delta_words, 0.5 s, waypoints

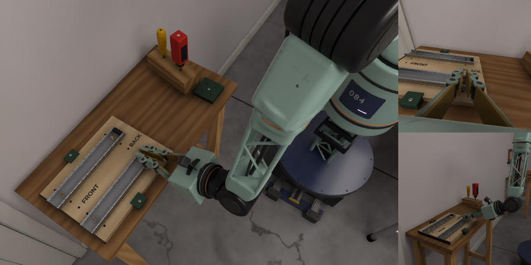R -163 853 409, -77 41 48, 54 2 84, 8. Base. Camera 907, 0 87 50, 100 0 0

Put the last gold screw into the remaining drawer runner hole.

R left 2 down 3 away 2 close 2 B500500500
